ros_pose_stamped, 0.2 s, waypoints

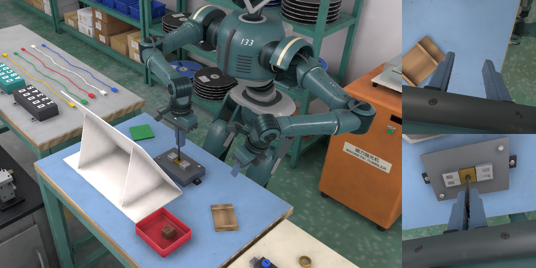R 462 96 116, 0 0 -100, 6 -100 0, 5. L 417 325 118, 0 -37 -93, -100 -2 1, 42. Base. Camera 1211 961 956, -57 -59 -58, -73 69 2
right_pose: {position: {x: 0.4622, y: 0.0963, z: 0.1163}, orientation: {x: 1.000, y: 0.030, z: -0.001, w: 0.002}}
right_gripper: {position: 0.0046}
left_pose: {position: {x: 0.4170, y: 0.3246, z: 0.1178}, orientation: {x: 0.701, y: -0.688, z: 0.132, w: 0.134}}
left_gripper: {position: 0.0418}
base: {forward: 0.0000, left: 0.0000, turn_left: 0.000}

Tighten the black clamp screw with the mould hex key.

right_pose: {position: {x: 0.4630, y: 0.0992, z: 0.1153}, orientation: {x: 0.981, y: -0.196, z: -0.001, w: 0.001}}
right_gripper: {position: 0.0000}
left_pose: {position: {x: 0.4171, y: 0.3246, z: 0.1177}, orientation: {x: 0.701, y: -0.688, z: 0.132, w: 0.134}}
base: {forward: -0.0001, left: 0.0001, turn_left: 0.000}
